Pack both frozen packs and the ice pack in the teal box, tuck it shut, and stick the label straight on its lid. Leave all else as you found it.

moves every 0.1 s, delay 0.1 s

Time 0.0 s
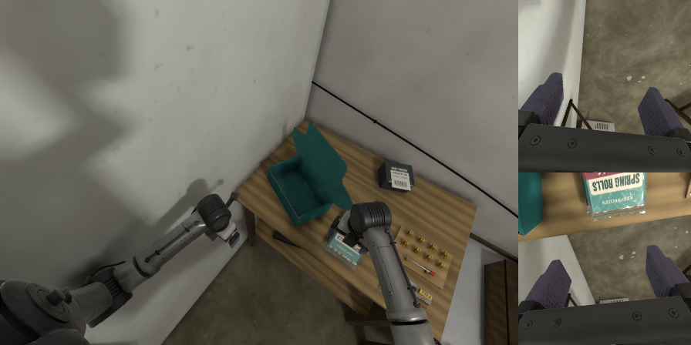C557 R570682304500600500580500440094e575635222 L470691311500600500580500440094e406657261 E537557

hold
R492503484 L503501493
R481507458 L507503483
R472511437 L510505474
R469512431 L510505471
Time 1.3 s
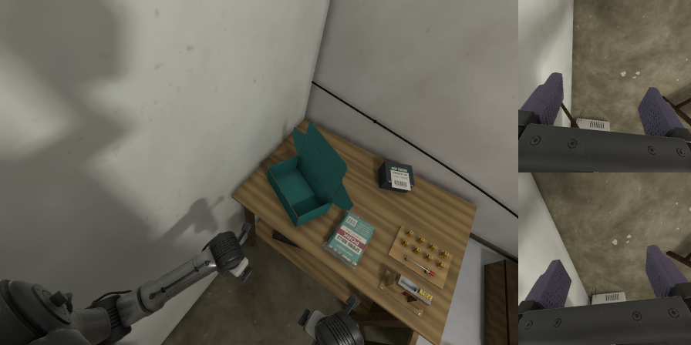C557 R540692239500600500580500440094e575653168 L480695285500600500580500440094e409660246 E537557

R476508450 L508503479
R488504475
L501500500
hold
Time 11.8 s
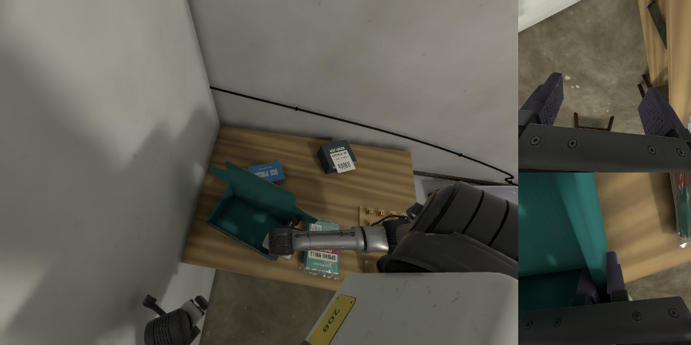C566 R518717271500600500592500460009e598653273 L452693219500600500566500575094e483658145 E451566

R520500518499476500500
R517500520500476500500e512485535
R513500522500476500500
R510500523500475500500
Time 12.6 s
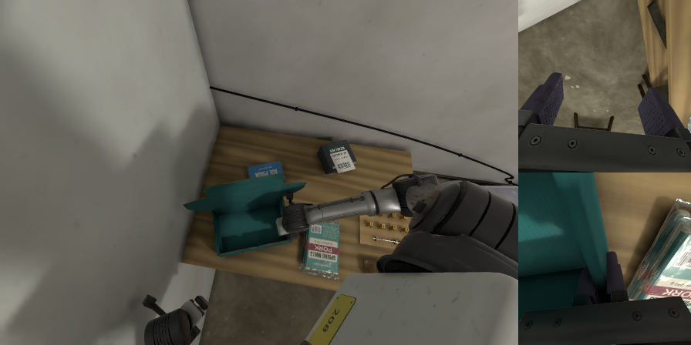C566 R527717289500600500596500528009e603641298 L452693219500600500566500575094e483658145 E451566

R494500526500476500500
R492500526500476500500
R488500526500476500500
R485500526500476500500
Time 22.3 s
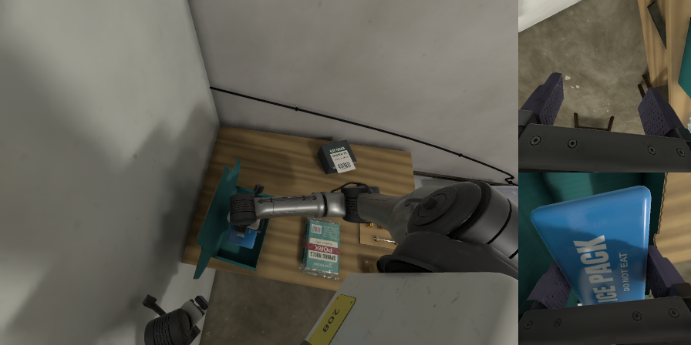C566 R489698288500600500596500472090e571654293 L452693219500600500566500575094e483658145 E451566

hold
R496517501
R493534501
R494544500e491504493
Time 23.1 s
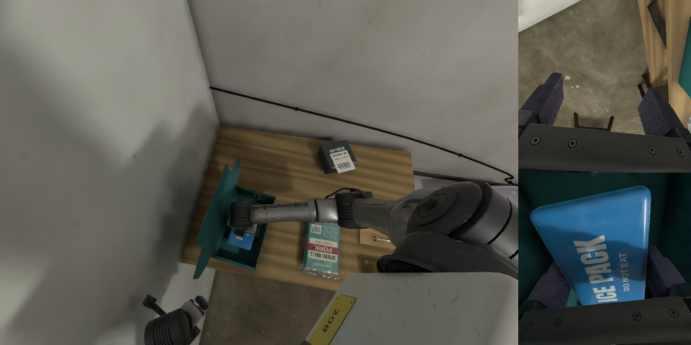C566 R487720289500600500596500473090e567656290 L452693219500600500566500575094e483658145 E451566

R500523500e494502495
R500513500
hold
hold
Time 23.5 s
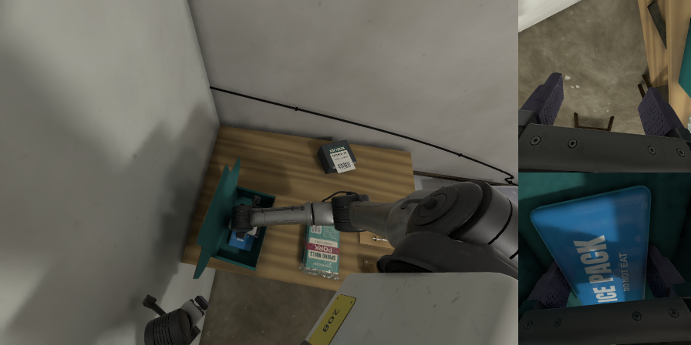C566 R487728288500600500596500473090e564657288 L452693219500600500566500575094e483658145 E451566

R500499501
hold
hold
R500500500500501500510
hold
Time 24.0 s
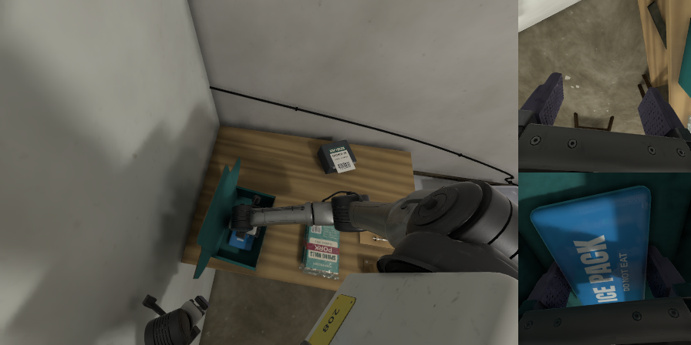C566 R487728289500600500596500472090e564657288 L452693219500600500566500575094e483658145 E451566

hold
hold
hold
hold
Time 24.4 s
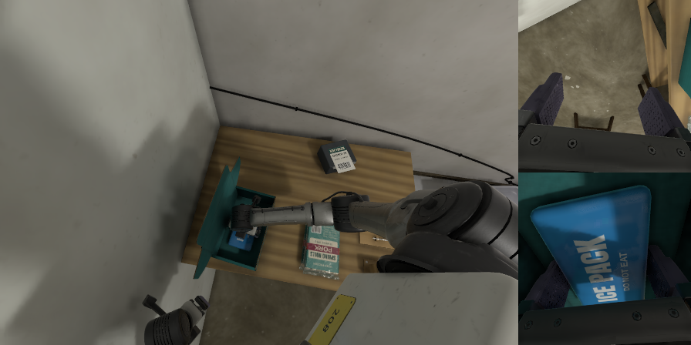C566 R487728289500600500596500472094e564657288 L452693219500600500566500575094e483658145 E451566

R500492500
R500478500
R501465500
R502459500
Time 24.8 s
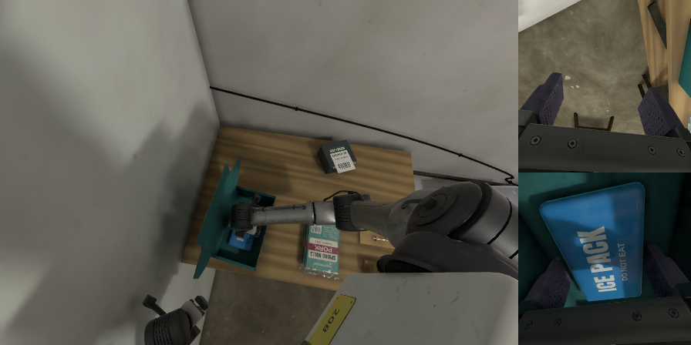C566 R487723289500600500596500472094e566656288 L452693219500600500566500575094e483658145 E451566

R503456499e509496510
R506454498e509495511
R506462498
R504480499
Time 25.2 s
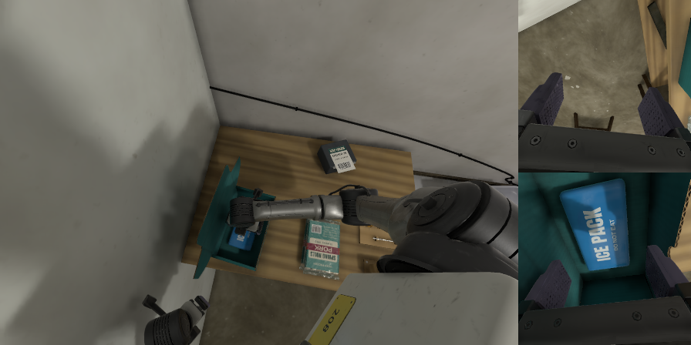C566 R488705288499600500596501472094e570655292 L452693219500600500566500575094e483658145 E451566

hold
hold
hold
R518499504500488500460 L525499504500496500460
R537499509500476500460 L550499508500492500460
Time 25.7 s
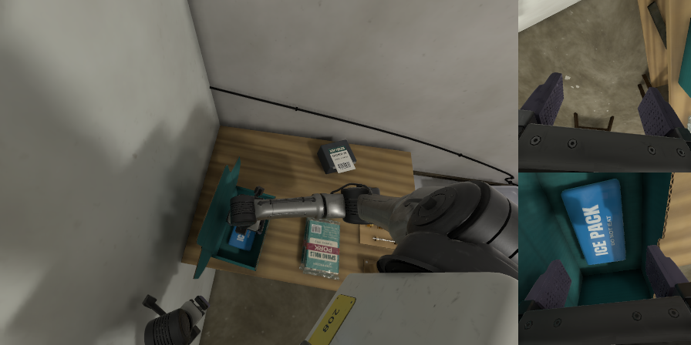C566 R489702288500600500596500473094e573654294 L452693219500600500565500576094e485658145 E451566

R552499514501470499460 L569499512500491500460
R551500513500470499500 L567500512500491500500
R545502511500471500460 L561503510500490500500
R546505511500471500460e538468527 L561508510500490500460
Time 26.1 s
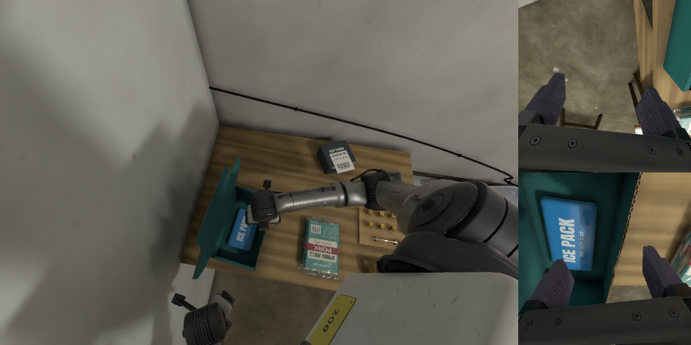C566 R506701292500600500600500509082e586647302 L475693223500600500556500583084e500657146 E451566

R547508511500470500467 L562514510500490500465
R546510512500470500500 L560519510500491500500
R545512511499471500500 L559522510500491499500
R542511511500473499500 L556521509501491499500
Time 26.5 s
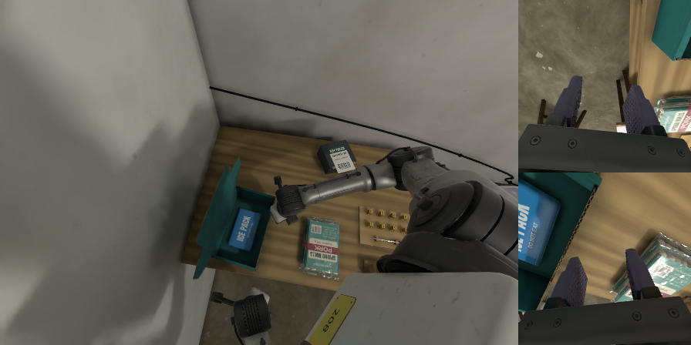C566 R525704297500600500587500549046e601633312 L499698228499600499544501590048e518653148 E451566

R527507508500482499500 L535513506501494500500
R510503503 L513505502
hold
hold
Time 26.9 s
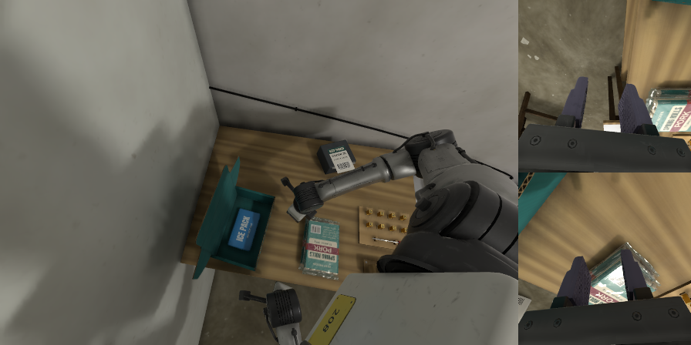C566 R536707300500600500571500570040e608625316 L515704230500600500536500593040e527649150 E451566

Le493503499
Le479509497
Le464514496
Le457516498
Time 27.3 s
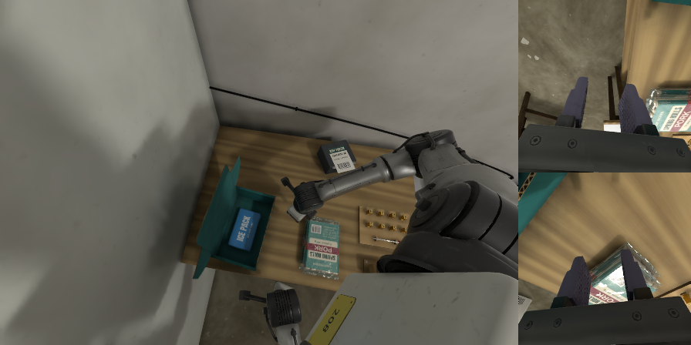C566 R536707300500600500572500570040e608625316 L515704230500600500536500593040e520652149 E451566

Le455515500
Le455514503
Le456511506
R503500501500498500500 L504501501e462509508
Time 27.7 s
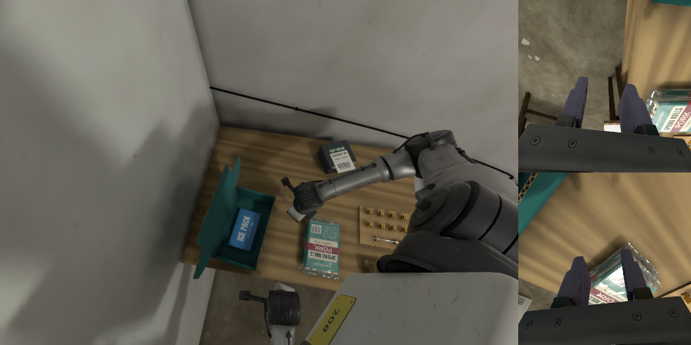C566 R536707300500600500572500570040e608625316 L515704230500600500537500593040e506657149 E451566

R518504504500488500500 L524507504500496499500e491504511
R536508509500478500500 L547513508500492499500e523499514
R549508512500472500500 L564514510500491499500e541494516
R550507512500470500500 L565512510500491500500e544492518
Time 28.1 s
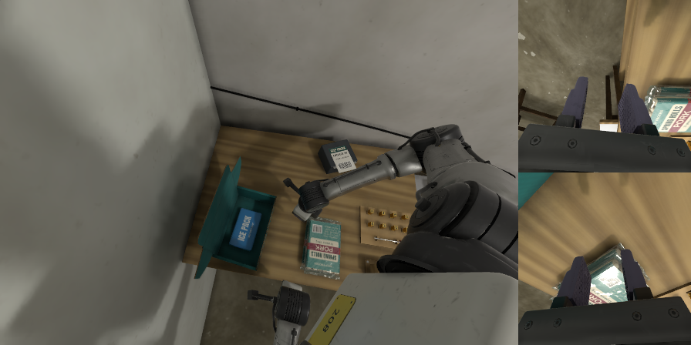C566 R545709302500600500556500583040e613617320 L527707232500600500530500595040e506658155 E451566

R546506511500470500500 L562511510500490500500e543490519
R543506510500473500500 L558511510500491500500
R529504507500482500500 L539506507500494500500
hold
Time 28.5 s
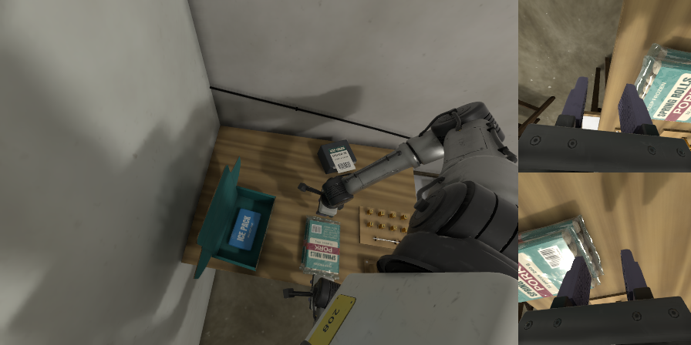C566 R564712307500600500519500598040e617606323 L552712236500600500518500598040e521654162 E451566

L498500499
R498500499
hold
Le491504502
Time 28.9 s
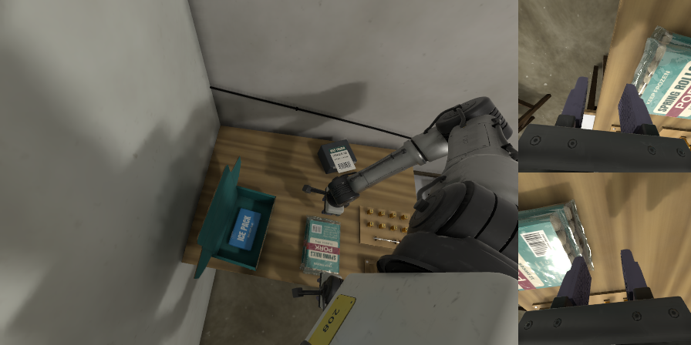C566 R565712307500600500516500599040e618606323 L553712236500600500516501599040e521654162 E451566

Le483507505
R499501500 L499501500e480508507
R499509500 L500510500e486505507
R499521500 L500521500e492503506
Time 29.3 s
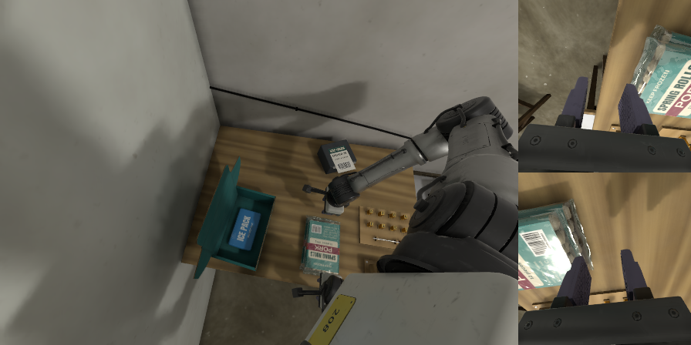C566 R565712307500600500517500599040e618605323 L553712237500600500516500599040e516656164 E451566

R499527498 L500527500
R499526498 L500526501
R500517497500499500500 L501517504
R499508494 L501507507
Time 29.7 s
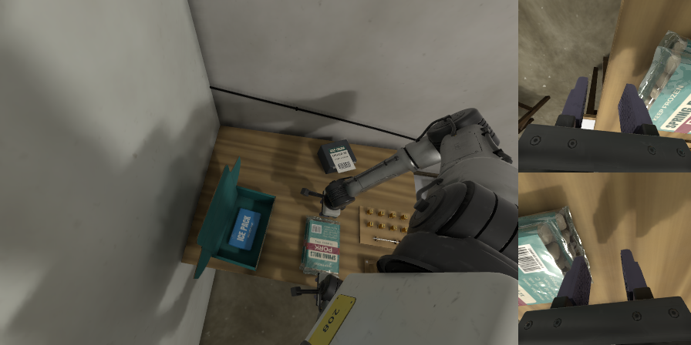C566 R564722307500600500517500599040e615614320 L553723237500600499517501599040e514657168 E451566

R499501492 L502501508
R499500492 L502500508
R499500495 L501500505
hold
